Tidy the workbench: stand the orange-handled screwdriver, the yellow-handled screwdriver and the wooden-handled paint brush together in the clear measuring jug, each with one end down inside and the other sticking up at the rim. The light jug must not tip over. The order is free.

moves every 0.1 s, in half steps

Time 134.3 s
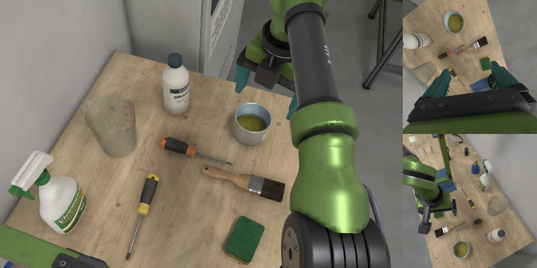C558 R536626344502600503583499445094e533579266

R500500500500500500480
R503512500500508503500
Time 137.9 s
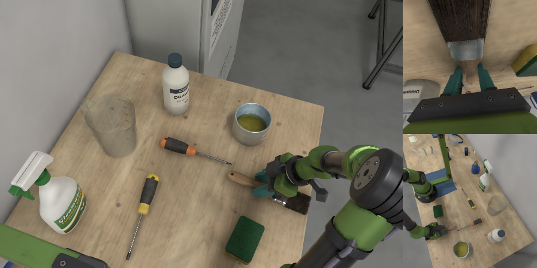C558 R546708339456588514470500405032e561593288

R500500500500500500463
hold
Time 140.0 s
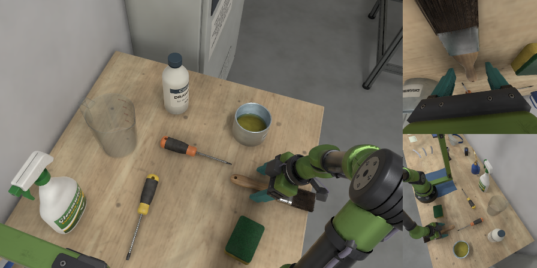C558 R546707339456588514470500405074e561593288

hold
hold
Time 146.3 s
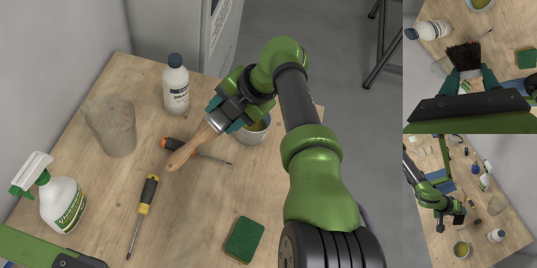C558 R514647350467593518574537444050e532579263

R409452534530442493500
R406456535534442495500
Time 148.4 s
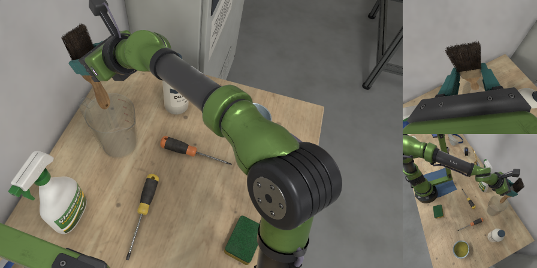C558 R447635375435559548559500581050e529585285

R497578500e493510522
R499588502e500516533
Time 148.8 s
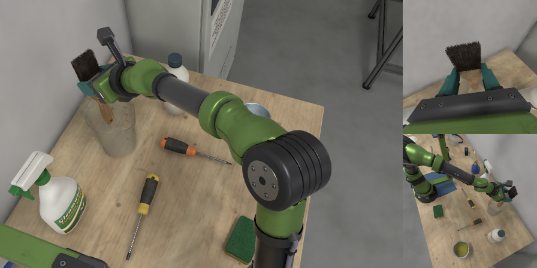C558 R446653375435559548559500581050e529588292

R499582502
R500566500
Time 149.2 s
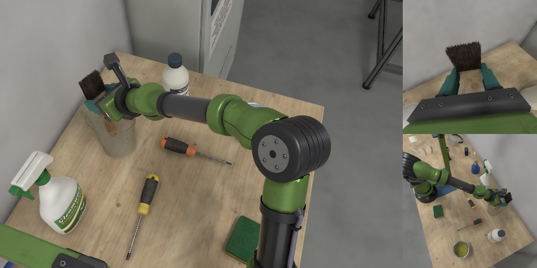C558 R446668375435559548559500581050e533595302

R500526500500500500510
R498514499
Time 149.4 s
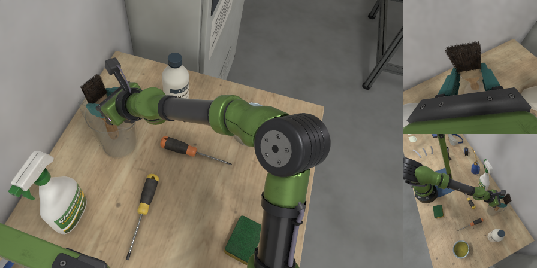C558 R446671375435559548559500581050e535597305

hold
hold
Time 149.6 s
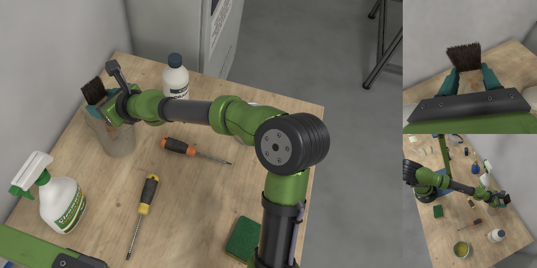C558 R446671375435558548559500581059e535597305

hold
hold
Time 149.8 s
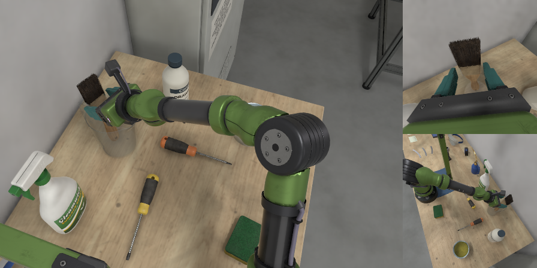C558 R446671375435559548559500581060e535597305

hold
hold
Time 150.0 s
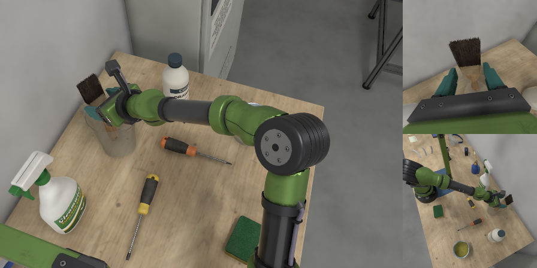C558 R446671375435559548559500581060e535597305

R510488493
R522472484
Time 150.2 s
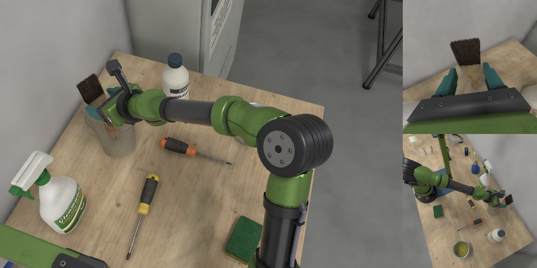C558 R447670374435558548559500581060e535596304

R535456474
R544452461493502500497
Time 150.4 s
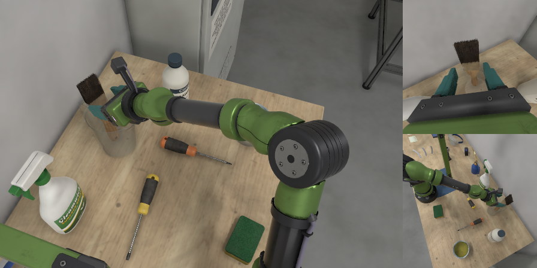C558 R452664371435559548559500581060e538593299

R552472441481506496500
R554496425470512493500
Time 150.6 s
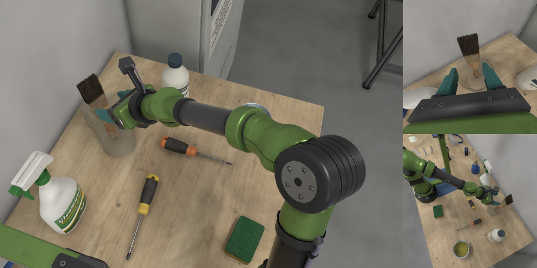C558 R457662364437564545562506579057e538587290

R557518415463516490500
R556532409457518488500
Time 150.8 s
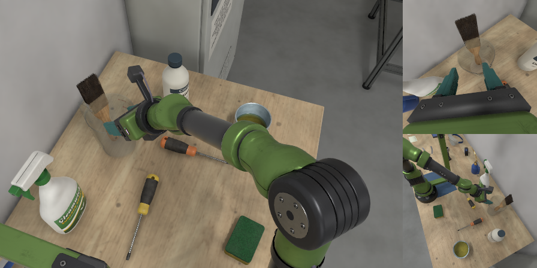C558 R463664355443572539567514573057e534583279

R555536406455522486500
R555538406455524484500
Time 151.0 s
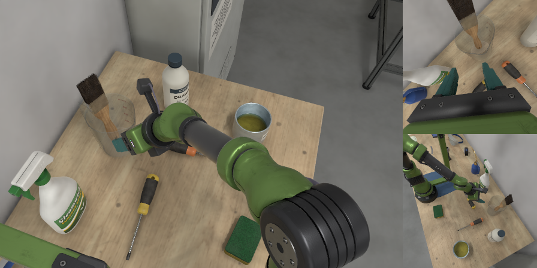C558 R469668345449580531574521564057e530580271

R555542406452528481500
R553546410448534479500
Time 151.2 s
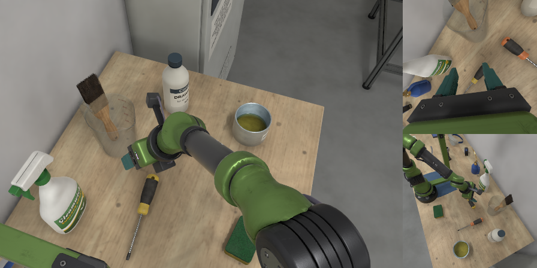C558 R475673335458588521582526551057e528579266

R544550425446540475500
R531552446445542474500
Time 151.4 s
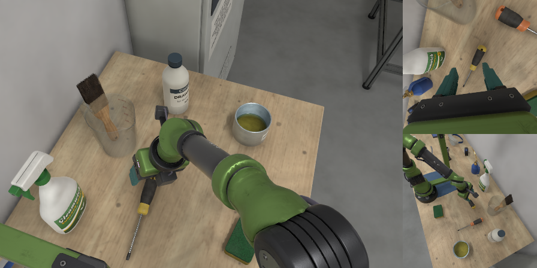C558 R479678328469595508591526533057e528579265

R514552475446546475500
R499552502450548473500
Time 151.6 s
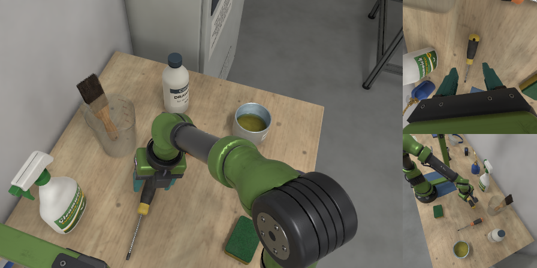C558 R480684326479598494597522512057e529581274

R487550520454546471500e469544617
R481546528460544473500e445550599
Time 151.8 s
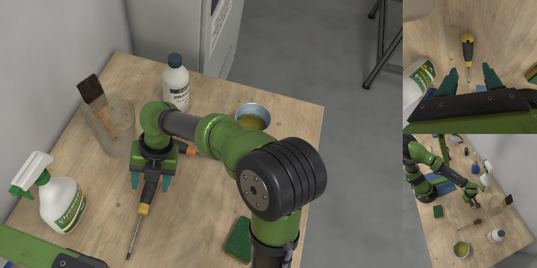C558 R479689329487597481599511493057e526586287

R484536525471534478500e444542568
R488524519481524486500e457532540
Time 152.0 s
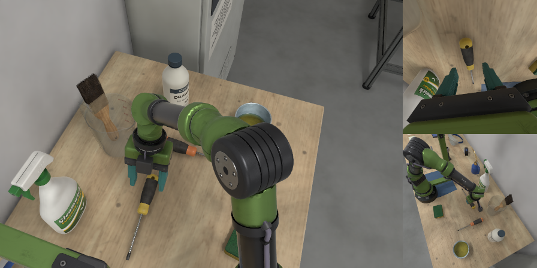C558 R477692331492596473598503481057e520591295

R493510510490512493500
hold
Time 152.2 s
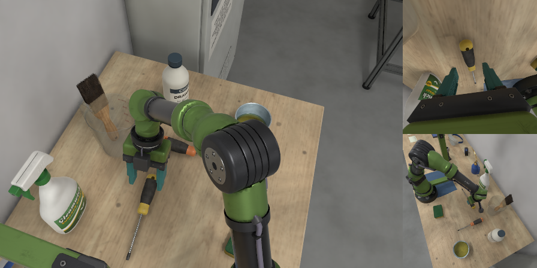C558 R476693332493595470598500478057e517593298

R500500500
hold
hold
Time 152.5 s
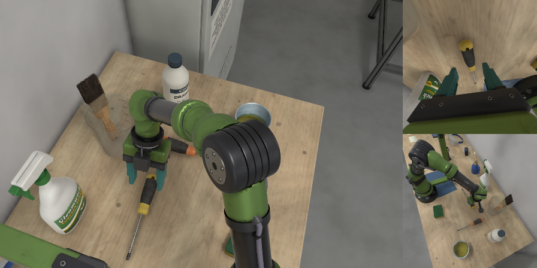C558 R477693332493595470598500478057e517593298

R500518500
R500540500e479512512
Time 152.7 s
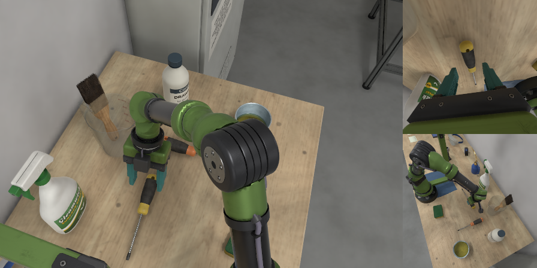C558 R477696332493595471597500478057e516593298

R500554500e465518514
R498556499e462520514
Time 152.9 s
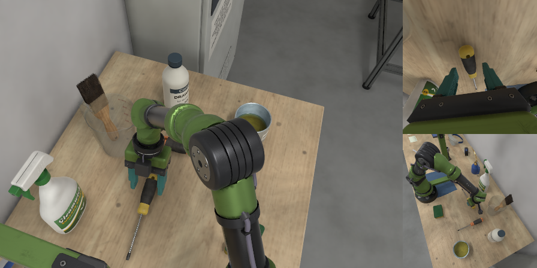C558 R476702332493595470598500478057e513595300

R500548500e467518510
R500534500e475514506
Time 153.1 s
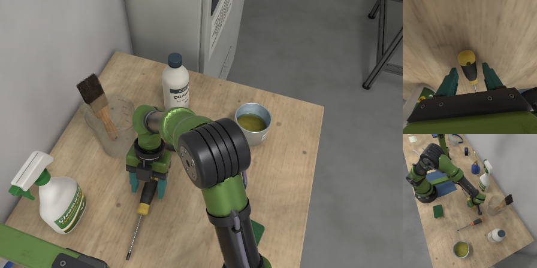C558 R477707332493595470598500478057e509597301

R500518500e486508502
hold
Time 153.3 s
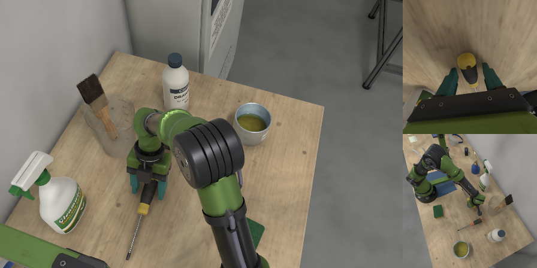C558 R476708332493595470598500478057e507598301

hold
R500500500500500500460
R500500500500500500460
R500500500500500500460
hold
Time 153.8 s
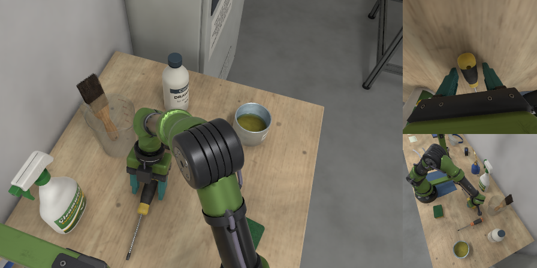C558 R476708332493595471597500478057e507598301

hold
R500500500500500500460
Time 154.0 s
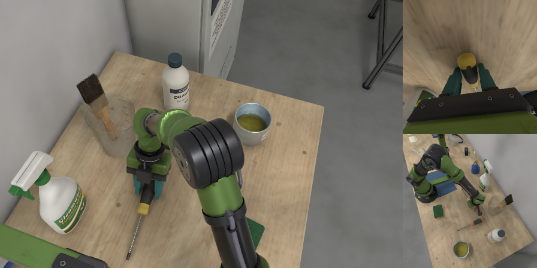C558 R476708332493595471598500478033e507598301

R500500500500500500467
hold
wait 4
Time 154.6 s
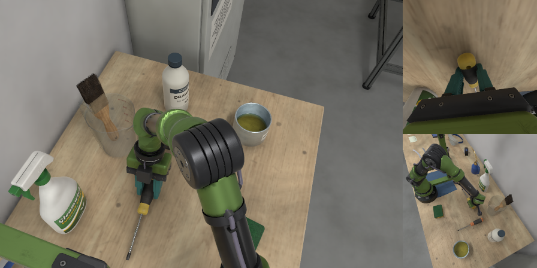C558 R476708332493595471597500478033e507598301

R500478500
R500454500e497480470
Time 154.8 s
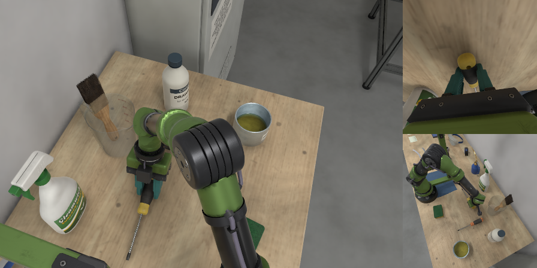C558 R476707332493595470598500478033e508597301

R499426502502498501500
R499404502505496504500
